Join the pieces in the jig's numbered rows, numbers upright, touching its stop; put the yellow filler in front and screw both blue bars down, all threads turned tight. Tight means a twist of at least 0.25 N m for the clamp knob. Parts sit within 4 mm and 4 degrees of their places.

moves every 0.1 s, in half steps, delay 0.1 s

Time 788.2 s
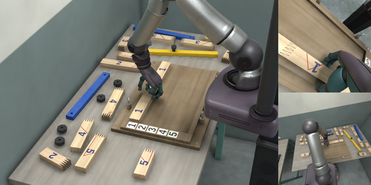C536 R502779626468594511589534468053t515513625i524581625m506581625r490540566l479539559e523646593

R453498377i499495500e477510377
R455498379m500495499e485512380
R456500385e492514389
R464500407e495516406
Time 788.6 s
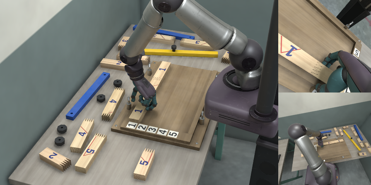C536 R495779606468594511589534468053t515513625i524581625m506581625r490540566l479539559e519647574

R473500431e498514425
R482498461m500495500e500510451
hold
hold
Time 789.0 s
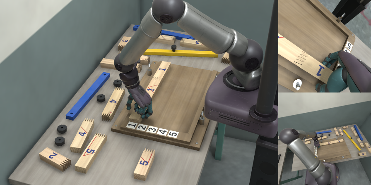C536 R491779595468594511589534468052t515513625i524580625m506580625r490540566l479539559e519650560

hold
hold
R506498499t500496500i500501500m500500499
R513494496m500501500
R513482496i500502500m500502500
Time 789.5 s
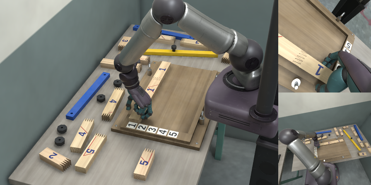C536 R491779595468594511588534468055t515511625i524581625m506581625r490540566l479539559e519650559

R512466500i500502500m500502500
R506444511500496500500i500503500m500503500
R500430524500490498500
R491438555499476496500
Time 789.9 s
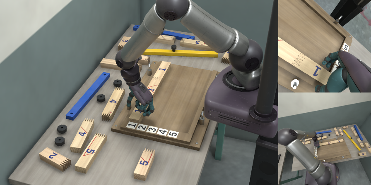C536 R492773595468594511589534469059t515509625i524584625m507583625r490540566l479539559e522646559

R486456587499462492500
R479478616498450489500
R477490632500444488500
R476496638500440488500
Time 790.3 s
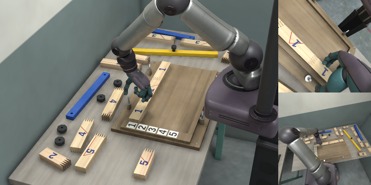C536 R489766608470595504595530488060t515509625i524584625m507584625r490540566l479539559e523645563

R476498638502440486500
R473498640502438486500
R473498640504438487500
R473498640504438488500
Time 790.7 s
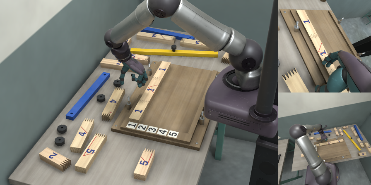C536 R484766633479598494594522525060t515509625i524584625m507584625r490540566l479539559e515653576

R474498638506438489500
R474498638508438489500
R474498638508438489500
R474498638509438491500
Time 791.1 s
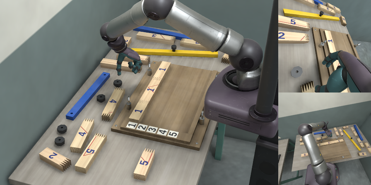C536 R481766652487599491584515553060t515509625i524584625m507584625r490540566l479539559e513658583

R474500638509440491500
R474500636511438492500
R474502636513440494500
R475512630513440494500
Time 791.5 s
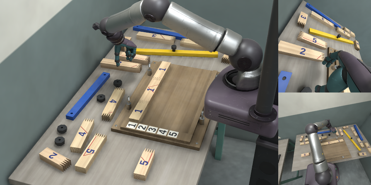C536 R476766674496600493561508579060t515509625i524584625m507584625r490540566l479539559e511665594

R476528622513444496500
R480552598511454498500
R487574571508468499500
R492576539504482501500
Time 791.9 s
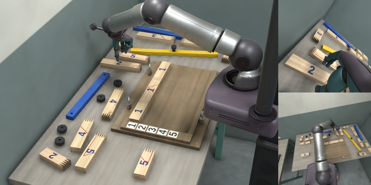C536 R473771694500600499536501593060t515509625i524584625m507584625r490540566l479539559e511673604

R497564518
R499538504502496502500
R502518500
hold
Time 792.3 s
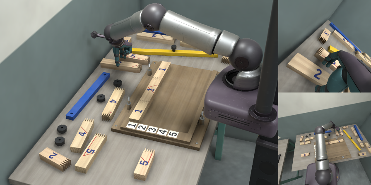C536 R472781697500600500530500595060t515509625i524584625m507584625r490540566l479539559e510682609

hold
hold
R502512498t500504500i500495500m500495500
R502524498
R502532498t500505500i500495500m500495500
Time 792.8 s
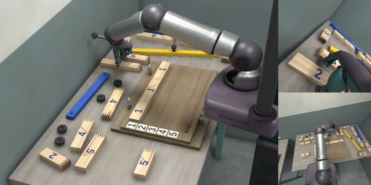C536 R472782697500600500530500595055t515511625i524581625m507581625r490540566l479539559e510684609

R500528500t500504500i500495500m500495500
R502520500t500504500i500495500m500495500
Rt500504500i500495500m500495500
Rt500504500i500495500m500495500
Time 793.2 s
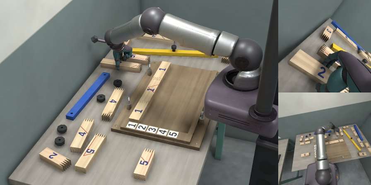C536 R472787697500600500530500595045t515515625i524576625m506576625r490540566l479539559e510686609

Rt500505500i500495500m500495500
Rt500500499i500498500m500499500
Rt501515497i499494499m500494498r500501499l500501499
Rt502531491i499487496m499487495r500500497l500500498
R502496500t504541485i498480494m499481492l501500497
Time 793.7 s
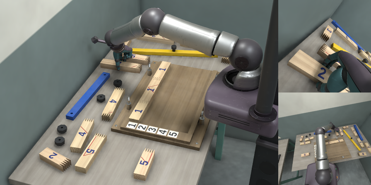C536 R472787697500600500530500595038t515518624i524572626m507572625r490540566l479539559e510687609

R502482500r500500497l501500497
R502460500t504540485i498479494m499480492r500500497
R503426496r500500497l500500498
R506396491500496500500r500500497l500500498
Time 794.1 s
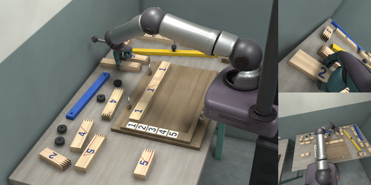C536 R472785697500600500530500595036t515521624i524571625m506571625r490540562l479539556e510685609

R515382472500486500500
R525386447500476500500r500501497l500501498
R540416415500460500500
R552448389500448500500
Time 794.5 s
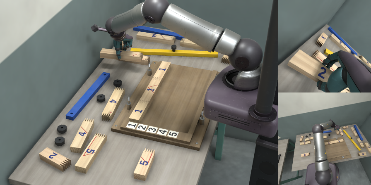C536 R473769694500600500525500597036t515521624i524571625m506571625r491540559l479540553e512670604

R562476370498440500500t505540485r499501499l500501499
R565490363498436500500
R565498361498436500500
R567500361500436500500r500501499l500501499
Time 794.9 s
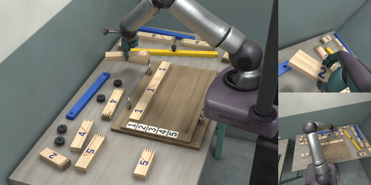C536 R482762675500600500494500600036t515521624i524571625m506571625r490541557l478541552e519651591

R567500361500436500500
R567498361500434500500
R565500361498434500500e540456442
R565500363498434500500e536462443
